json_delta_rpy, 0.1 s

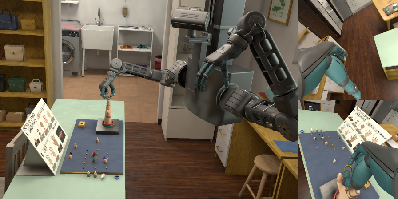R 321 -597 255, -12 17 -98, 95 30 -6, 10, tips 18 29 107, 18 63 108, 6 45 64, -10 42 57. L 338 408 672, 0 0 -100, -100 0 0, 96, tips 15 12 123, 21 -106 124, 4 -106 125, -13 -107 122. Base. Camera 980 1189 980, -44 -83 -35, -89 45 7

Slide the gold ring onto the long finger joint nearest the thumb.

{"right": {"position": {"x": -1.4, "y": -5.7, "z": -5.6}, "rotation": {"roll": -0.1, "pitch": 0.0, "yaw": 0.9}, "grip": 0.00}}
